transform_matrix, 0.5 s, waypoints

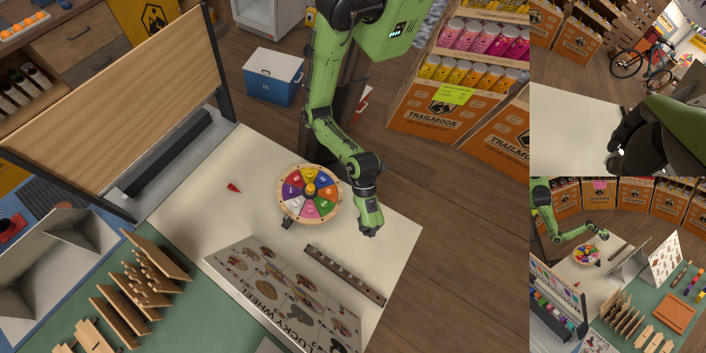R 514 -202 79, 11 -9 -99, 99 -1 11, 5, tips 16 38 124, 23 57 125, 6 58 124, -11 43 56. Base. Camera 630 -526 849, -46 9 -89, 31 95 -6
matrix: 0.021 0.994 0.111 0.514 0.996 -0.011 -0.089 -0.202 -0.088 0.113 -0.990 0.079; gripper: 0.005; thumb: 0.016 0.038 0.124; index: 0.023 0.057 0.125; middle: 0.006 0.058 0.124; ring: -0.011 0.043 0.056
base: 0.000 0.000 0.000

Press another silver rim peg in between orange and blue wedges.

matrix: -0.002 0.995 0.102 0.395 0.996 0.012 -0.090 -0.193 -0.091 0.102 -0.991 0.087; gripper: 0.000; thumb: 0.016 0.045 0.121; index: 0.023 0.054 0.124; middle: 0.006 0.054 0.123
